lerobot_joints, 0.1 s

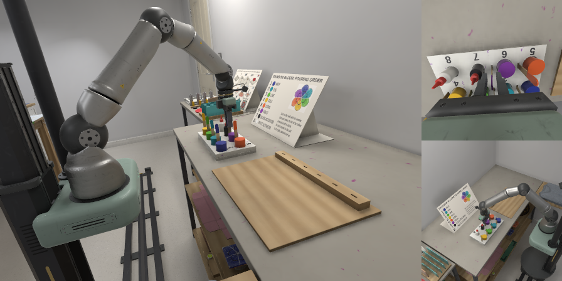R joints -22 40 10 85 -10 56 38, 555 279 93, 0 -4 -100, -3 -100 4, 20. Torso joints 494. Base. Camera 208 -686 383, 24 91 -33, 95 -29 -11
{"j1.pos": -22.3, "j2.pos": 40.2, "j3.pos": 10.3, "j4.pos": 85.2, "j5.pos": -10.3, "j6.pos": 56.3, "j7.pos": 37.9, "grip.pos": 18, "t1.pos": 493.9, "forward.pos": 0.0, "left.pos": 0.0, "turn_left.pos": 0.0}

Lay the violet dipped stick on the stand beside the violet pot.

{"j1.pos": -21.8, "j2.pos": 39.3, "j3.pos": 10.7, "j4.pos": 85.4, "j5.pos": -9.7, "j6.pos": 56.5, "j7.pos": 37.4, "grip.pos": 18, "t1.pos": 494.0, "forward.pos": 0.0, "left.pos": 0.1, "turn_left.pos": 0.0}
